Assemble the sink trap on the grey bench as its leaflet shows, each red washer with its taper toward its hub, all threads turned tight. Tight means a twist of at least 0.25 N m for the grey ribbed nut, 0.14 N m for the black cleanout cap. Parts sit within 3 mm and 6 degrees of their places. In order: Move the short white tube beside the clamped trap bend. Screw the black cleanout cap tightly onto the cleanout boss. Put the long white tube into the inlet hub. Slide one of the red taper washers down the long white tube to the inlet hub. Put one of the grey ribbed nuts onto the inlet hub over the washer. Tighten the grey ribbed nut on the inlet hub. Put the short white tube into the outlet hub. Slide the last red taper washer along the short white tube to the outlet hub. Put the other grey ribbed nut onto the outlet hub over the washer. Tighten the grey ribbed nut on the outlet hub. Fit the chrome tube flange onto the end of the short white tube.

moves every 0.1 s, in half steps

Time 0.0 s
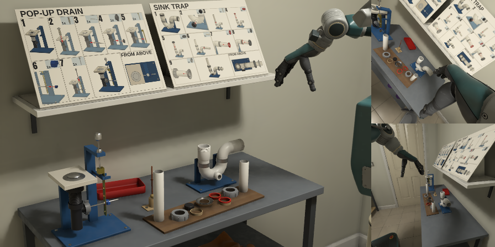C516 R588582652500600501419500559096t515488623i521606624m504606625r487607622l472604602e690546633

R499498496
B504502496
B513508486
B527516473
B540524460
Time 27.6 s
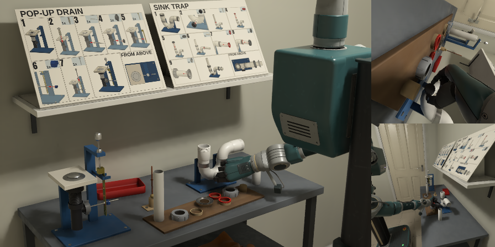C516 R535670678449541575419508441019t514523624i515568626m507545563r490543556l478542551e646609631

R498498500500500498500t500498500i500503500
R499498504492502491500t500497500
R502496510486502482500
R506490511481502477500t501500500i500502500m500499504r500498503l501498502
R510488510481502475500i500501500m500498507r500497504l501497503
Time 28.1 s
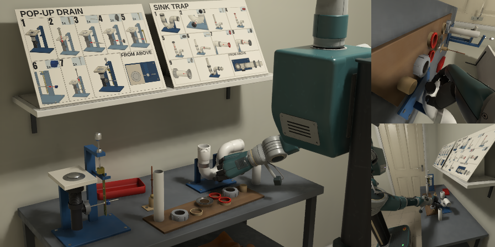C516 R535669679454552572420511442023t514521624i515572626m507545563r490542557l478541551e644599640

R510482508479504476500m500498507
R507476507481504477500r500500502l500500502
R507472505489504484500i500496499r500500502l500500501
R502474498i500494499l500500501
R480488480i500493499r500500502l500500501
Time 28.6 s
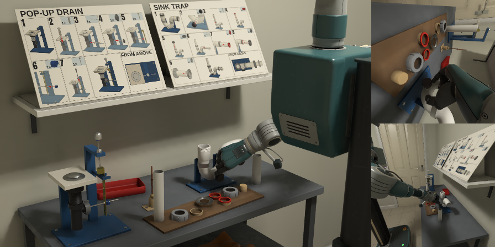C516 R537664681466566566420516443021t515522624i515572625m507543570r490540561l478539555e637580652

R457504468
R459520469i501500500m500500502r500500502l501500502
R478526484i500501500r500500502
R497532495m500500502r500500502
R502538498t503503500m500501502r500500502l500500502
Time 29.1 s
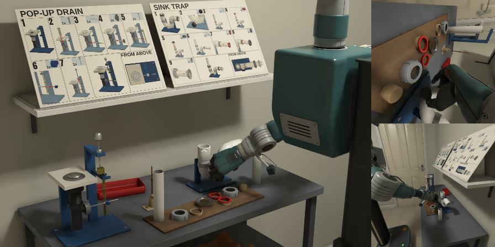C516 R531669677466566567419516443028t510515624i515571625m507543572r490540564l479539557e633586651

R500540500t506507500
R502532502t507511500
R521512512t505513499
R539492523t503512499
R535480522t501507499
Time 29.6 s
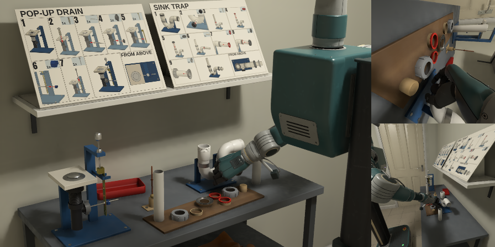C516 R536673681466566566420516442017t517526624i515572625m507544573r490540565l478539559e634587650

R518474509t498499500
R502466502t498496501i500498500
R500460500t498495501
R500460500i500491499
R497468496500500500500i500489499
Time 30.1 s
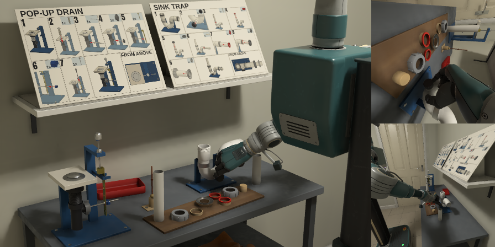C516 R537666681465566566420515442024t515522625i515578626m507544574r490540565l478539559e636580652

R476486482i501489499
R457504468i501493499
R459518469i500501500l500500501
R483526485i500504500r500500501
R499532496
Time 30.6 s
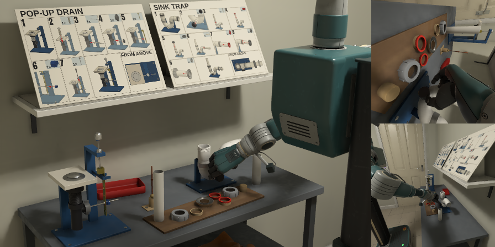C516 R530667677465566566420516442024t512518625i515570625m507544574r490540566l478539559e632584652

R502538498t503504499
R498540500t505507499
R502532502t506512499
R521512512t504513499
R539494523t503512499
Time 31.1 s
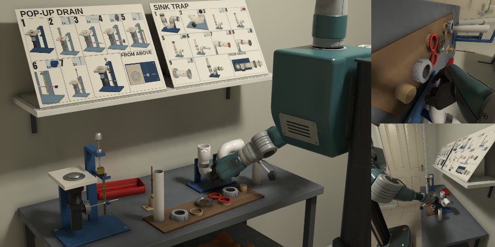C516 R532674679465567566420516442023t516520624i515572625m507544574r490540566l478539560e632588650

R535480522
R518472509t499499500
R504466501t498496501
R500460500t498495501i499494500
R502462500i499491499
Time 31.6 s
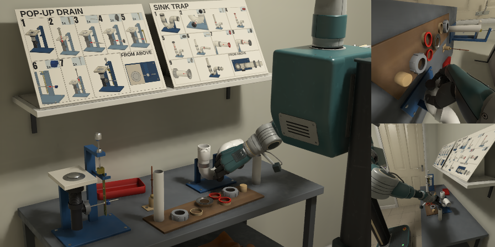C516 R536668681465567566420515442024t516523624i515579626m507544574r490540566l478539560e635581652

R497468496i500489499
R476484482i501490499
R457504468i501493499
R459520469i500501500
R481528485i500503501m500500501
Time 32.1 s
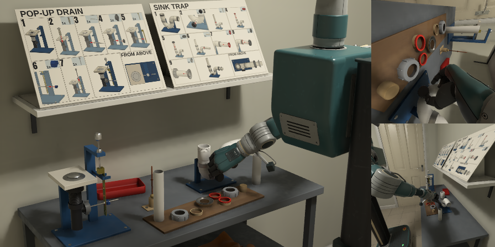C516 R530666677465566566420516442022t514519625i515569625m507544574r490540566l478539560e632582653

R499532496i500504501
R502538498t503504500i500502500
R500540500t506508500
R502532502t506512500
R521512512t504513499
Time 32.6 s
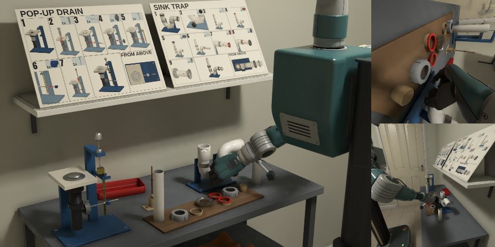C516 R532674679466567566420516442025t516518625i515572625m507544574r490540566l478539560e631588651

R539494523t502512498
R535480522
R518472509t499499500
R502466502t498495501
R500464500
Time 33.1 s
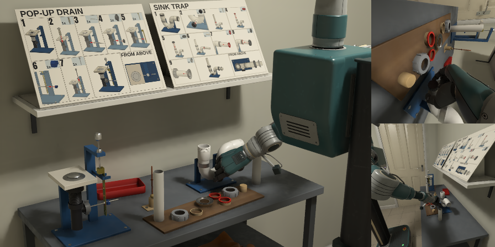C516 R536669681465567566420515442023t516524624i515579626m507544574r490540566l478539560e635583652

R502474500i500491499
R506488501i500490499
Ri500489499
Ri501488499
Ri502487499
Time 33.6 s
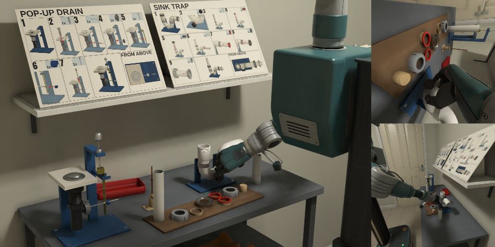C516 R536667681464567566420515442024t515522624i514577626m507544574r490540566l478539560e636580652

Ri502487498
Ri502486498
R504492501i502486498
R502482500i502486498
R483486487i502486498
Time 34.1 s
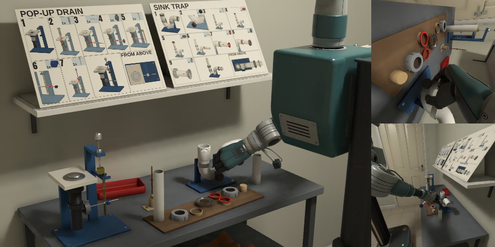C516 R536664681465566566420515442019t515522624i515568625m507544574r490540566l478539560e636579653

R462502471i502490498
R459518469i501497499
R478526482i499508501
R495530493i499510502
R499536496
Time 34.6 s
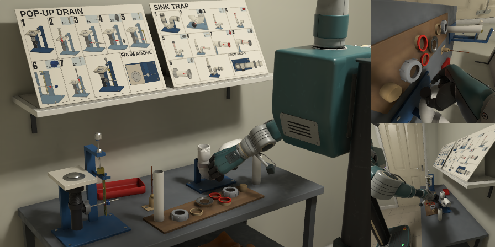C516 R531668677466566567420516443025t510516624i516568625m507544574r490540566l478539560e632584652

R500540500t505506500i499504501
R502536502t506511500
R516518509t505514499
R537496521t504513499
R537480521t502509499
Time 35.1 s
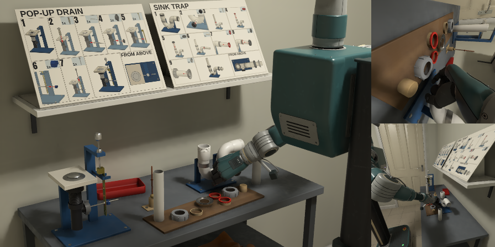C516 R535673681465567566420516442017t517526624i515572626m507544574r490540566l478539560e632587651

R523474514t499500500
R505468503t498496500
R500462502t498495500i500496499
R500460500i500492498
R500464498i500490498
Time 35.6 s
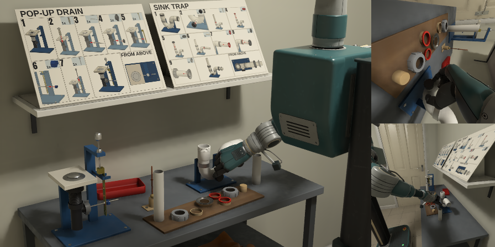C516 R536666682465566566420515442023t516523624i514578626m507544574r490540566l478539560e635580653

R483482485i501490498
R457500470i501493499
R457518468i500500501
R476526482i500503501
R497532495
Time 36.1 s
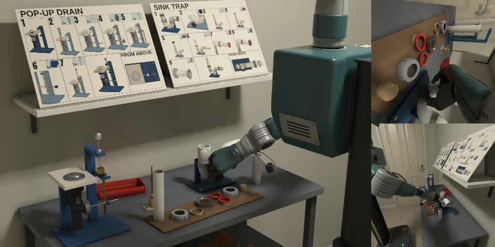C516 R530667677465566566420516442024t511518624i515571625m507544574r490540566l478539560e631583653

R502538498
R502542502t506506501
R500536500t507511500
R516516509t505513500
R537498521t503512499
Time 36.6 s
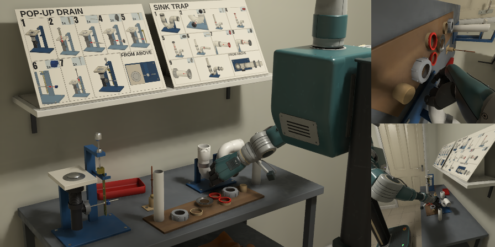C516 R532674680465567566420516442021t516522625i515571625m507544574r490540566l478539560e631588651

R539482523t502509499
R521474512t499500500
R504468501t498496500
R500460500
R502460500i499493499
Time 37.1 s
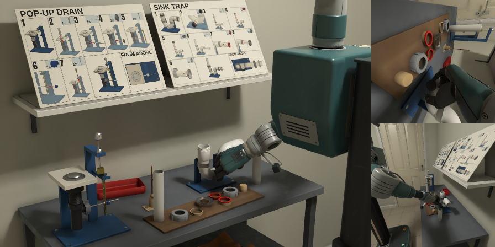C516 R536669682465567566420515442023t516523624i515579626m507544574r490540566l478539560e634581652

R500464500i499490499
R481482485t499499500i500490499
R459500469
R458518465i501500500
R478526482i500503500
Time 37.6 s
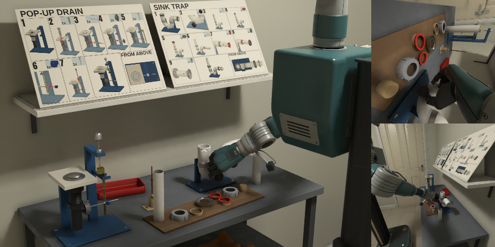C516 R530666678465567566420515442020t515522624i515569625m507544574r490540566l478539560e631581653

R495532495
R502538498t503503500
R500540500t506506500
R500536500t507508500i500503500
R497518496502498498500t505510500
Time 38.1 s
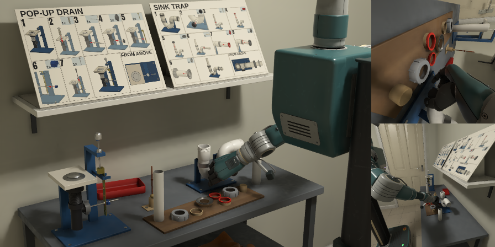C516 R531674679466567566420516443028t515516625i515573625m507544574r490540566l478539560e630588651

R501502494507498493500t503510500
R501492494510500488500
R501490494511500484500t500508499
R499488494517498474500e458458523
R501482494526498464500t498507499e442448526
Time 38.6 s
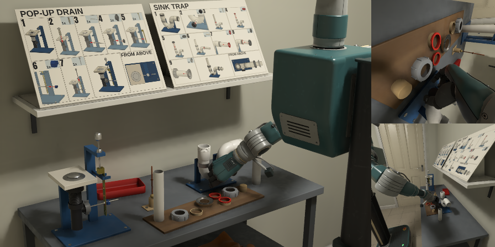C516 R532674679476564573424535445025t519519625i515574625m507544574r490540566l478539560e625583654

R501480494526500464500t497506499
R501482494521500471500t495506499
R501488494514500479500t495506498
R499492496509500486500t495505498
R499496496508500488500
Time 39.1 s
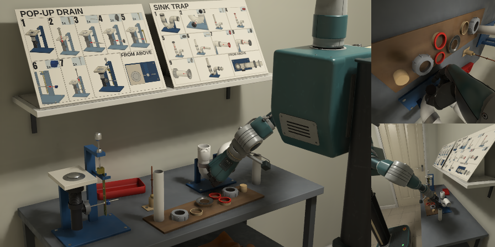C516 R533671680488556582433556451023t515522624i515574625m507544574r490540566l478539560e616576657

R499494496506500491500
R499496496505500493500t498503500
R499496496t499501500
R499498496t501498501i500496501
hold
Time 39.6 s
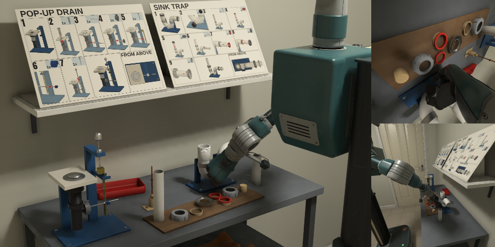C516 R533670679490555583435560453023t514521624i515573626m507544574r490540566l478539560e613575657

Rt501498500i500496500
Ri500493500
hold
Ri500494500
Ri500498499
Rt501506500i501493498m500500499r500500499l501500499
Rt501515497i502485495m500500497r500500497l501501498
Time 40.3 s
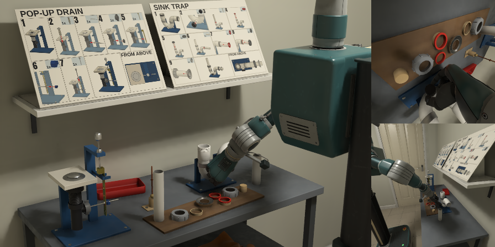C516 R533670679490555583435560453020t515520624i515566626m507544574r490540566l478539560e613575657

Rt502523495i504477492l501500497
Rt502524493i504475490m500500497r500500497l501500497
Rt502524493i505474490m500500497r500500497l501500497
Rm500500497r500500497
Rm500500497r500500497l500500498
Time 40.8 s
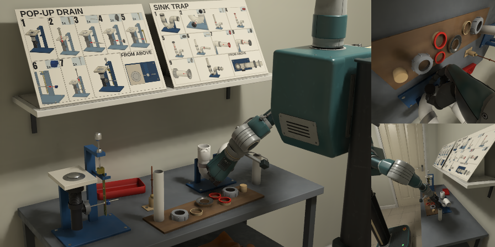C516 R532670679490554583435560453015t514524624i525564626m507544569r490540561l479539555e613575657

Rt503522494i495473489m500500497r500500497l500500498
Ri493484492m500500497l500500498
Ri494483492m500500497r500501497l500501498
Rt509521494m500500497
Rt507522494m500500497l500501499
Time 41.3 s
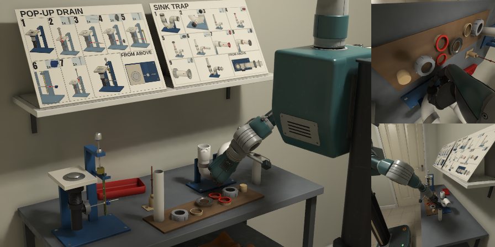C516 R534670679491555583436560453011t510525623i520558624m507544565r490541558l479540552e614575657

hold
Rm500501499r499501499l500501499
hold
hold
Rr500502499l500501500
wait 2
R492496502t504514497i498488495
R494496499t501502499i500498499r500499500
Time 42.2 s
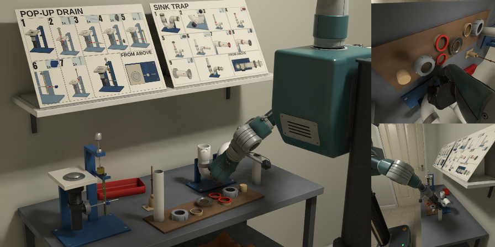C516 R534670679491555583436560453013t510524624i520558624m507545563r490543556l478542551e613575657

Rt500499500i500501500
R493494497t500499500i501502500
R497494496t500499500i500503500
R497496495t500499500i500504501
R499496494t502494500i499513501m500499503r500499502l500499501
